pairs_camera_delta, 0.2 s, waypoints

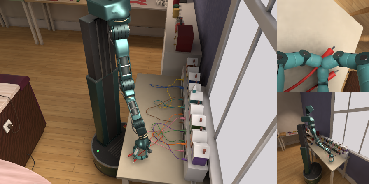R -13 429 1429, -35 91 22, -93 -35 -6, 2, tips 0 -11 136, 5 3 133, -10 6 136. Base. Camera 1309, 2 -74 -67

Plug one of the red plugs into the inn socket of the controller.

position x=-3 y=+1 z=-5 rotation rx=-0.5 ry=-0.4 rz=+0.1 grip=-2 thumb thumb_x=+0 thumb_y=+5 thumb_z=-3 index index_x=-4 index_y=-2 index_z=-2 middle middle_x=+7 middle_y=-4 middle_z=-5 | base forward=+0 left=+0 turn_left=+0.0
